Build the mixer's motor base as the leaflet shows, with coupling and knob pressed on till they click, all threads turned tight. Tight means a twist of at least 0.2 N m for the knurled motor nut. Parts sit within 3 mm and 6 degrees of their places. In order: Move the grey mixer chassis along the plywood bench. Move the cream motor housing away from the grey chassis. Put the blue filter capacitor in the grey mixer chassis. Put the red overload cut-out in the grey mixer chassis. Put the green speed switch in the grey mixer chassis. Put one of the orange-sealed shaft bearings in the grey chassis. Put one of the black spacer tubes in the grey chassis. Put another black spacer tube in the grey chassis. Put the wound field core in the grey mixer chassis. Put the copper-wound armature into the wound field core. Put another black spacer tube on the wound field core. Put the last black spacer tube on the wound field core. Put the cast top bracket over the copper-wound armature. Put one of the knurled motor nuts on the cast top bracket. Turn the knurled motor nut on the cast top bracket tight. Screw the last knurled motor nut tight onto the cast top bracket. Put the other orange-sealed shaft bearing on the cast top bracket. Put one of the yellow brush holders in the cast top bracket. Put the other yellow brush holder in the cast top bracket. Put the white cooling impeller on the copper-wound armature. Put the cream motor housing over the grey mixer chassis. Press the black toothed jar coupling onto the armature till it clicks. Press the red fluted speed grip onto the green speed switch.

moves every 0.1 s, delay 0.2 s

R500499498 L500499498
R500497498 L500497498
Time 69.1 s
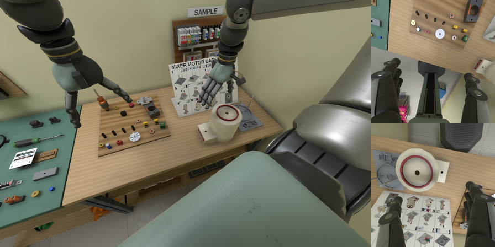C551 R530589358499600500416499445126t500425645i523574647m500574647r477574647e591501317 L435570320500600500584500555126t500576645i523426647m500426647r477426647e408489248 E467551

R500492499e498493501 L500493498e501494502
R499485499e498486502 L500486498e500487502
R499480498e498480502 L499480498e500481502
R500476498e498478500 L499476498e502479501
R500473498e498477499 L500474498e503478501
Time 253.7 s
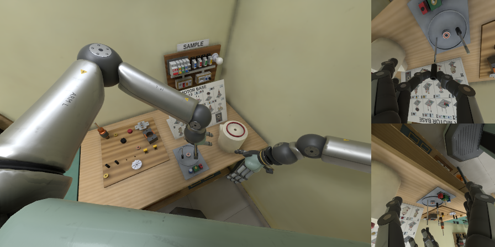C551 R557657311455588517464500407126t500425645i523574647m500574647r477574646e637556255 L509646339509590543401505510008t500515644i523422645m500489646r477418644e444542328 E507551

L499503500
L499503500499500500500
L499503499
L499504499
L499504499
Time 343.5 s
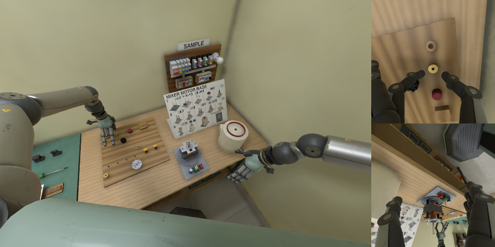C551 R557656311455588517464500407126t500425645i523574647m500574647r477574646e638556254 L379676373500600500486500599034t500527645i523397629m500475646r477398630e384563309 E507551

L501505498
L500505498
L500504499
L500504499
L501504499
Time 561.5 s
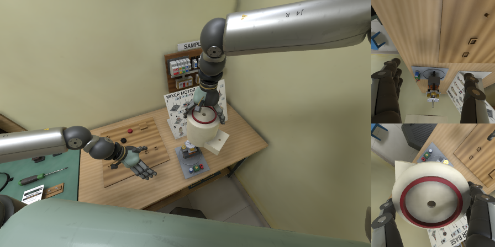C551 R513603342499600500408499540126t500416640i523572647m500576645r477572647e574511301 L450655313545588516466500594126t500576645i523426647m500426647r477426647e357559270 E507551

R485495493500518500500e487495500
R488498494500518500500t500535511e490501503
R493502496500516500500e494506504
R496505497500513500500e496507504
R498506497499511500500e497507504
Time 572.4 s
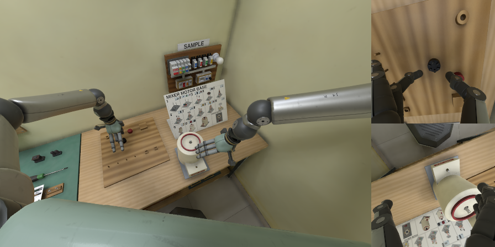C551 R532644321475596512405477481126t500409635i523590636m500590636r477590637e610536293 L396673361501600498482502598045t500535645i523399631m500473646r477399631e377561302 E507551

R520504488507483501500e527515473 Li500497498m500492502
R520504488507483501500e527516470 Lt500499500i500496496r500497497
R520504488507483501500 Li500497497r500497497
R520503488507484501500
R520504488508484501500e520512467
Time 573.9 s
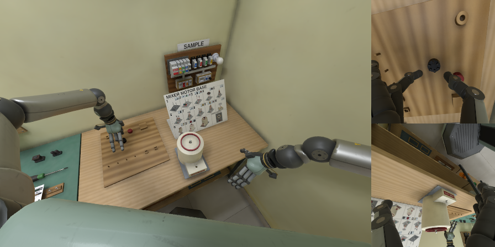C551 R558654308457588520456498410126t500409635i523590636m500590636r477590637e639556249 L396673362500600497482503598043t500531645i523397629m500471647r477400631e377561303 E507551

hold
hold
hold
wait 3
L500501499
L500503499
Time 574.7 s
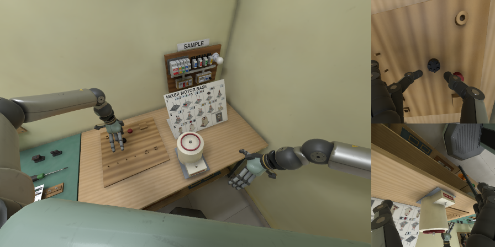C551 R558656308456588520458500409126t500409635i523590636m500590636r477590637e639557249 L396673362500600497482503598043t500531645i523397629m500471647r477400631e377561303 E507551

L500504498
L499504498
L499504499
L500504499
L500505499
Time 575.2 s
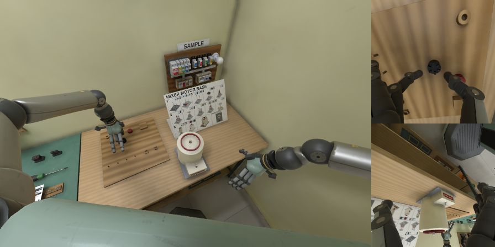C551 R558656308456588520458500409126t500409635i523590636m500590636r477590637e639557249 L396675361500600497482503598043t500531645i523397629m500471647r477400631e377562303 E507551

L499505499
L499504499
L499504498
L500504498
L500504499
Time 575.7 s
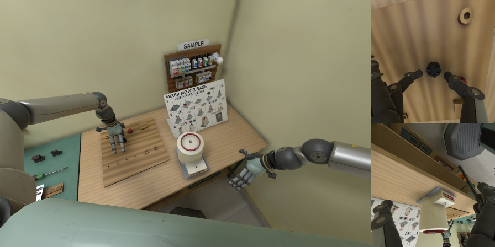C551 R558656308456588520458500409126t500409635i523590636m500590636r477590637e639557249 L396678361500600497482503598043t500531645i523397629m500471647r477400631e378564304 E507551

L499505499
L499505499
L500504499
L501502499
L500501498
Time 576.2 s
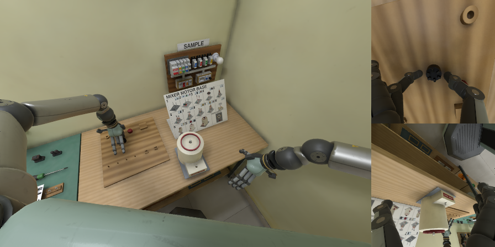C551 R558656308456588520458500409126t500409635i523590636m500590636r477590637e639557249 L395681361500600497482503598043t500531645i523397629m500471647r477400631e379565304 E507551

L500501499
L500501499
L500501499
L500501499
L500501499
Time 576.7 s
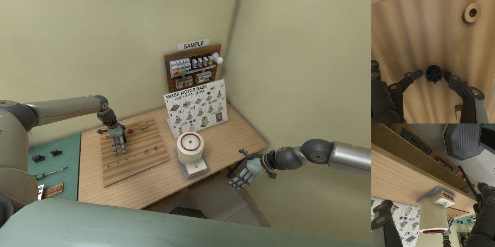C551 R558656308456588520458500409126t500409635i523590636m500590636r477590637e639557249 L396682361500600497482503598043t500531645i523397629m500471647r477400631e379566305 E507551

L500501499
L500502498
hold
L500499499
hold
hold
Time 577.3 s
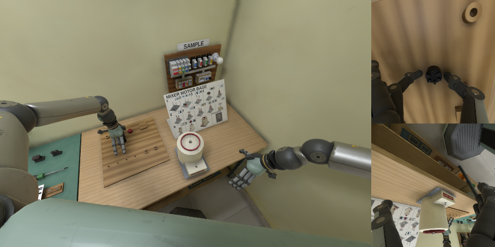C551 R558656308456588520458500409126t500409635i523590636m500590636r477590637e639557250 L395683361500600498482502598043t500531645i523397629m500471647r477400631e379566305 E507551

hold
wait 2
Lt500498501m500503500r500498498
Lt500496500m500505500
Lt500495500m500505500
L500500498t500495500m500505500r500497497
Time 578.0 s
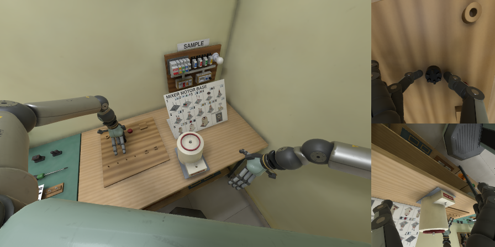C551 R558656308456588520458500409126t500409635i523590636m500590636r477590637e639557249 L395683361500600498482502598041t500531645i523397629m500472647r477400632e379566305 E507551

Lt500495500m500505500
Lt500495500m500505500
Lt500495500m500505500
Lt500488496i500502502m500518493r500498498
Lt500474488i500506505m500538479r500501500
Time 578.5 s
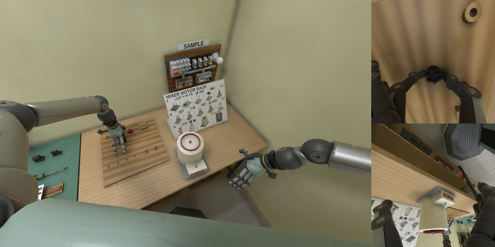C551 R558656308456588520458500409126t500409635i523590636m500590636r477590637e639557249 L395683361500600498482502598030t500526645i523397629m500478647r477401632e379566305 E507551

Lt500462478m500551461r500503503
L500497499i500506505m500551462r500505504
L500492499t500463479i500506505m500552461r500504503
L500486499t500464480i500507505r500505503
L500483499i500507505r500504503
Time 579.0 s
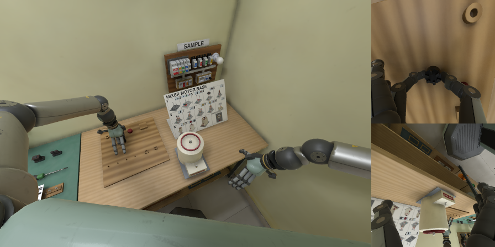C551 R558656308456588520458500409126t500409635i523590636m500590636r477590637e639557249 L395682361500600497482503598024t500522643i523404634m500480646r477406636e379566304 E507551

L501485499i500507504r500504502
L500489499i500507504r500504503
L500493500
Li500506503r500503502
Lr500499499
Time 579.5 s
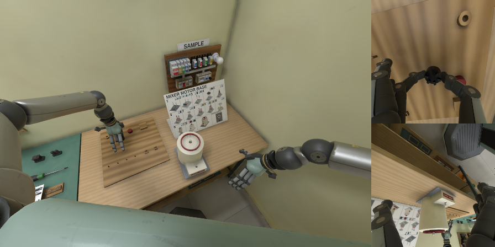C551 R558656308456588520458500409126t500409635i523590636m500590636r477590637e639557249 L395675361500600498482502598024t500522643i523414641m500480646r477412641e377563303 E507551

Li500505502
Li500504502r500499499
L503498498r500503501
L510495497
L520491495r500505502
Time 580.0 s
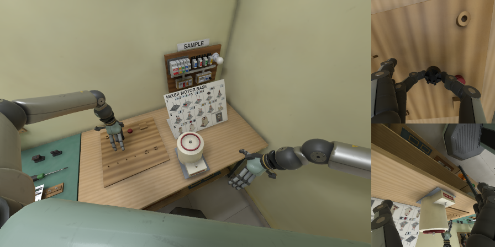C551 R558656308456588520458500409126t500409635i523590636m500590636r477590637e639557249 L396675361500600497482503598024t500522643i523421645m500480646r477413641e377563303 E507551

L533485492r500505503
L542481490499501499500m500552460r500506503
L546479489
L547479488499502500500
L547478489e515491515
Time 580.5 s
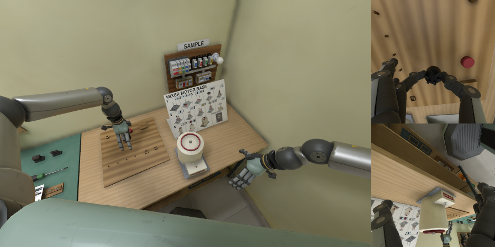C551 R558656308457588520458500409126t500409635i523590636m500590636r477590637e639557249 L411669358501600497483503598024t500522643i523422645m500480646r477421645e378561304 E507551

L547479490
L548479489499501500500
L548479488e522491517
L548479489499501499500e526480519
L546479489e530474519
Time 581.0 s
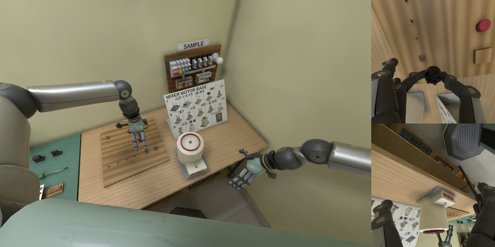C551 R558656308456588520458500409126t500409635i523590636m500590636r477590637e639557250 L437658352500600496485504599024t500522643i523422645m500480646r477422645e384557310 E507551

L547478489499502500500e530480518
L547479489e534481517
L546480489499501499500e533482514
L547478489e537480513
L546480488499501500500e540480512
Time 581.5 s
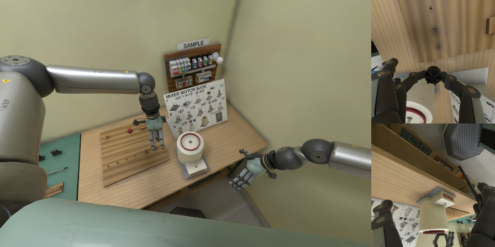C551 R558656308456588520458500409126t500409635i523590636m500590636r477590637e639557249 L463646346501600495487505599023t500522643i523422645m500480646r477422645e400546320 E507551

L546479489e539483510
L544480490499501499500e536489507
L541481490
L537483491500501499500e533488503
L530486492e531483500
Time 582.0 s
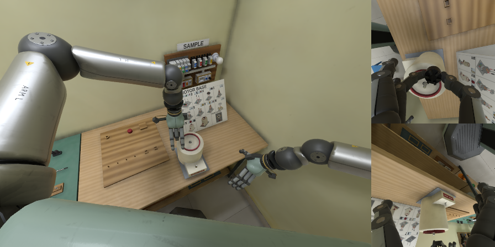C551 R558656308456588520458500409126t500409635i523590636m500590636r477590637e639557249 L488635341501600493489507599023t500522643i523422645m500480646r477422645e419536325 E507551

L523489494500501500500
L517491495
L511494497
L505496498500500499500
hold
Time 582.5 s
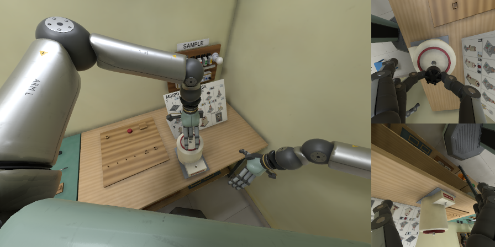C551 R558656308456588520458500409126t500409635i523590636m500590636r477590637e639557249 L502629337501600493490507599023t500522643i523422645m500480646r477422645e433530326 E507551

hold
hold
hold
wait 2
L498500499
L497500499
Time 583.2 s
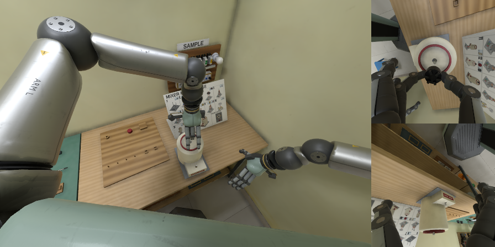C551 R558656308456588520458500409126t500409635i523590636m500590636r477590637e639557249 L503629337502600493490507599023t500522643i523422645m500480646r477422645e434530325 E507551

hold
hold
hold
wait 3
L499503499499500501500
L499508499499501502500
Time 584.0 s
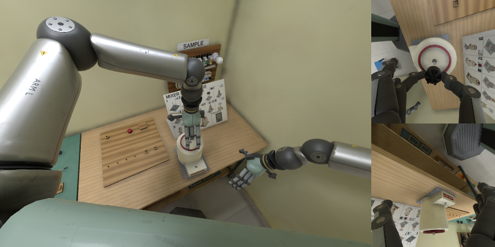C551 R558656308456588520458500409126t500409635i523590636m500590636r477590637e639557249 L503629337502600493490507599023t500522643i523422645m500480646r477422645e434530325 E507551

L499514499
L499519499
L498520499
L498517499
L498512498t500465481m500552459
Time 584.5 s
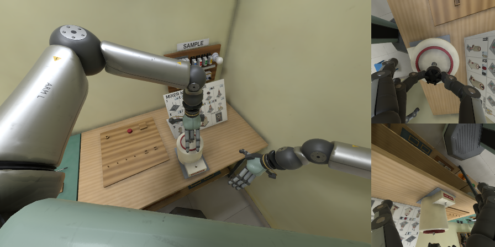C551 R558656308456588520458500409126t500409635i523590636m500590636r477590637e639557249 L503636337500600492491508599023t500522643i523422645m500480646r477422645e436533326 E507551

L499507499
hold
hold
hold
hold
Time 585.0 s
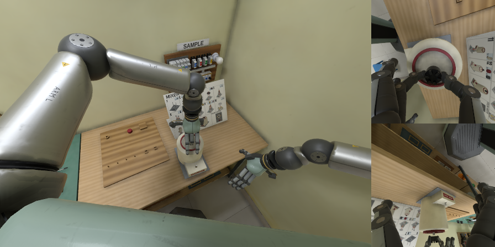C551 R558656308456588520458500409126t500409635i523590636m500590636r477590637e639557249 L503641337500600492491508599023t500522643i523422645m500480646r477422645e437537327 E507551

L498501499
L498504499
L499505499
L499504499
hold
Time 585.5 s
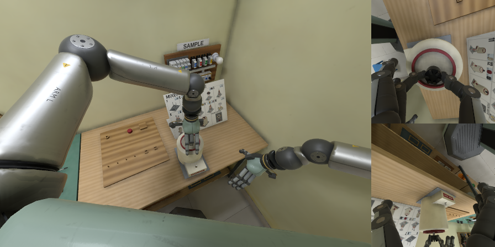C551 R558656308456588520458500409126t500409635i523590636m500590636r477590637e639557249 L502642337500600492491508599023t500522643i523422645m500480646r477422645e437538327 E507551

L499501499499500499500
hold
L498500499500500500500
L499501498
L499503499
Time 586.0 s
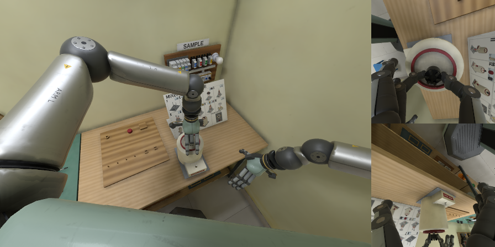C551 R558656308456588520458500409126t500409635i523590636m500590636r477590637e639557250 L503643337500600491491509599024t500522643i523422645m500480646r477422645e437539328 E507551

L499506499
L498508499
L498510498
L498510499
L498511499
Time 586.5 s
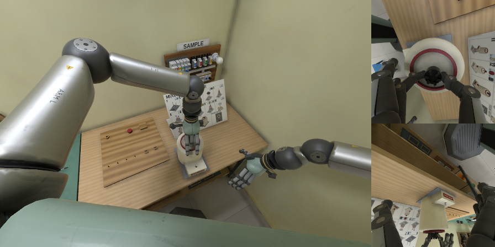C551 R558656308456588520458500409126t500409635i523590636m500590636r477590637e639557250 L503644338500600491491509599024t500522643i523422645m500480645r477422645e437540328 E507551

L498512498t500464480m500552462
L498512498
L498513498
L498512498
hold
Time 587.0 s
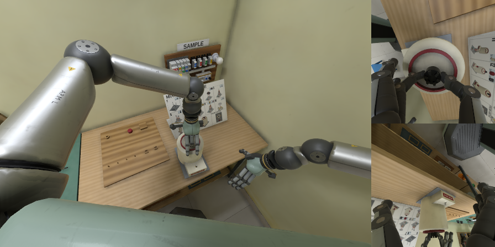C551 R558656308456588520458500409126t500409635i523590636m500590636r477590637e639557250 L503646338500600492491508599023t500520642i523422645m500479645r477422645e438541329 E507551

hold
L499500499499500500500
L498501497
L498499497499500500500
L498496497
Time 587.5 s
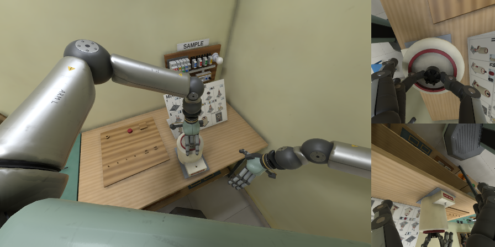C551 R558656308456588520458500409126t500409635i523590636m500590636r477590637e639557250 L503645338500600492491508599024t500520642i523422645m500479646r477422645e438540328 E507551

L499496498
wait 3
L499498499t500473487m500544474
L499499499t500490497m500517495
Lt500501500m500500501
Lm500500499
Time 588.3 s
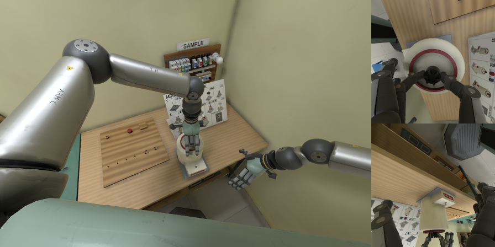C551 R558656308456588520458500409126t500409635i523590636m500590636r477590637e639557249 L502645337500600491491509599024t500521643i523422645m500479646r477422645e437540328 E507551

Lm500500499
Lt500500499m500500499
Lt500502500m500499500
Lt500507501i500492496m500494500r500492496
Lt500509501i500486492m500493499r500486492
Li500483489m500495500r500483490
Lt500503501i500487491m500499500r500487491
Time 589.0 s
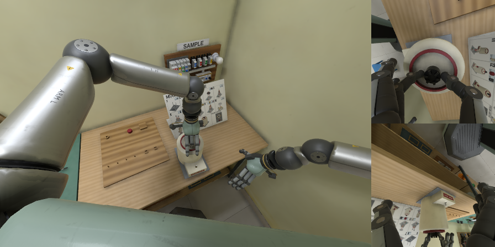C551 R558656308456588520458500409126t500409635i523590636m500590636r477590637e639557249 L503645337500600491491509599036t500526643i523418643m500473647r477418643e437540328 E507551

Lt500501501i500489492r500489492
L499498499r500492494
L499492499i500495496
L497484499500499500500r500498498
L489476502502493499500
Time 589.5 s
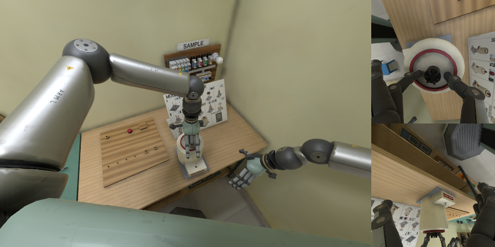C551 R558656308456588520458500409126t500409635i523590636m500590636r477590637e639557249 L503644337500600491491509599043t500531645i523400631m500470646r477398630e437540328 E507551

L478475507504487499500t500499500i500499499m500501500
L465489512504486499500t500495499i500500501m500508498r500499499
L456506516504487499500t500499500i500499499m500501500r500498498
L453514518504487499500r500497497e462508494
L453515518504487499500e463507492
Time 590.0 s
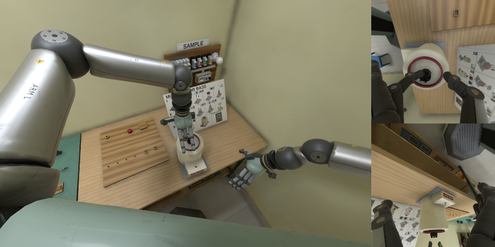C551 R557656308456588520458500409126t500409635i523590636m500590636r477590637e639557250 L492636342502600497474504596037t500529644i523397629m500474646r477400632e426535326 E507551

L454516518504487498500i500498498e462509490
L453516517504487498500r500496496
L452515517503487498500
L452515517503488498500
L454515517504488497500
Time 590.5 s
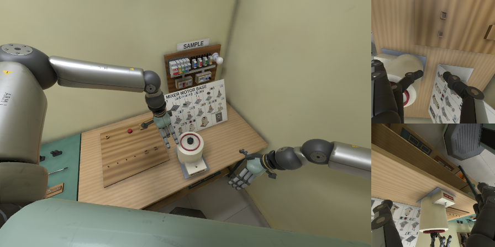C551 R558656308456588520458500409126t500409635i523590636m500590636r477590637e639557249 L467645352505600504451499587040t500530645i523400632m500472646r477400631e405540321 E507551

L454516517504487497500e472510484
L454516518503487497500
L454514518503488497500
L453515517503488497500
L455515517504488497500
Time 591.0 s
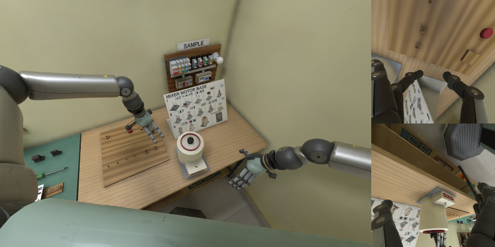C551 R558656308456588520458500409126t500409635i523590636m500590636r477590637e639557249 L442653363509599512432497573040t500530645i523400632m500472646r477400631e387546312 E507551

L454515518504487497500
L454515517503487496500e487508489
L456515517503488496500
L459514516503489496500
L464514514503490497500
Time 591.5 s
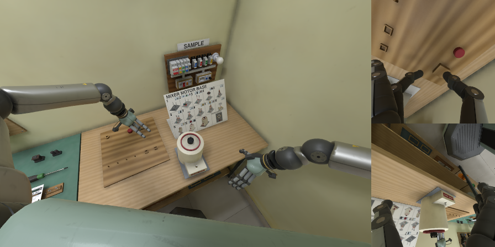C551 R558656308456588520458500409126t500409635i523590636m500590636r477590637e639557249 L417662373512597519416499555040t500530645i523400632m500472646r477400631e377552304 E507551

L470514511502491497500
L481516506502492497500
L490517503502494498500
L496512501501496499500
L499507500
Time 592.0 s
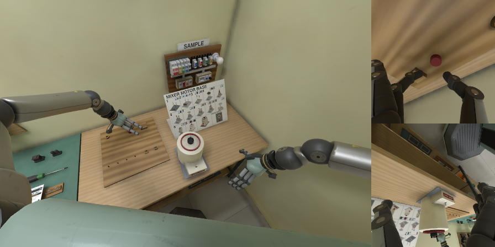C551 R558656308457588520458500409126t500409635i523590636m500590636r477590637e640557249 L402671380513596525408503539040t500530645i523400632m500472646r477400631e375558301 E507551

L501503499
hold
hold
hold
hold
hold
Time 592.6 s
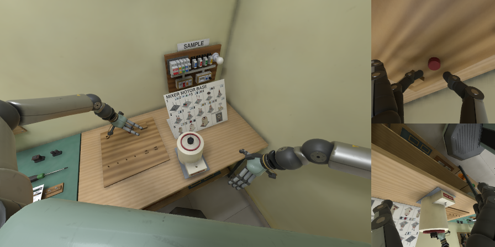C551 R558656308456588520458500409126t500409635i523590636m500590636r477590637e639557249 L401674380513596526407503537040t500530645i523400632m500472646r477400631e375561301 E507551

L501499499
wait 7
L500502499
L500504499501500500500
L500504499
L500504498
L500504499
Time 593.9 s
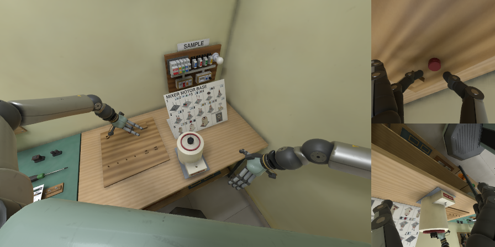C551 R558656308456588520458500409126t500409635i523590636m500590636r477590637e639557249 L401675380513596526407503537040t500530645i523400632m500472646r477400631e375561302 E507551

L500504499
L500504499
L500504499
L500504499
L500505499
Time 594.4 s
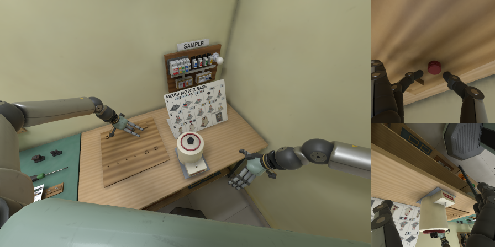C551 R558656308456588520458500409126t500409635i523590636m500590636r477590637e639557249 L401678380513595527407503537040t500530645i523400632m500472646r477400631e376563302 E507551

L500504499
L501503499
L501502499
L500501499
L500501499
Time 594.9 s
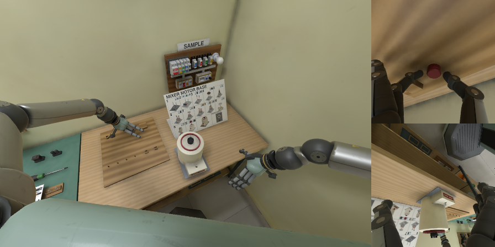C551 R558656308456588520458500409126t500409635i523590636m500590636r477590637e639557249 L401681380513595526407503537040t500530645i523400632m500472646r477400631e377565303 E507551

L500501499
L500501499
L500501499
L500501499
L500501499
